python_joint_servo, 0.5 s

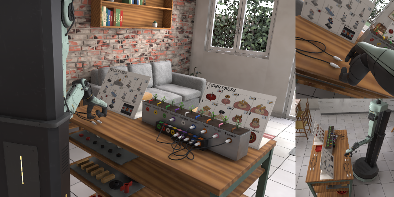R joints -9 -11 115 -23 -73 51, 504 6 897, 9 10 -99, 78 -63 1, 12, tips 22 34 129, 23 78 131, 8 52 89, -13 48 80. Torso joints 767. Base. Camera -909 -567 1468, 94 18 -28, 20 -98 5
arm.servo_j([-0.149, -0.194, 2.009, -0.398, -1.278, 0.883])
arm.gripper.move(0.012)
arm.move_thumb(0.022, 0.034, 0.129)
arm.move_index(0.023, 0.078, 0.131)
arm.move_middle(0.008, 0.052, 0.089)
arm.move_ring(-0.013, 0.048, 0.080)
torso.move(0.767)
base.move(0.000, 0.000, 0.000)

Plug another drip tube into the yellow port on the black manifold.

arm.servo_j([-0.238, -0.169, 1.856, -0.504, -1.154, 1.019])
arm.move_index(0.024, 0.079, 0.130)
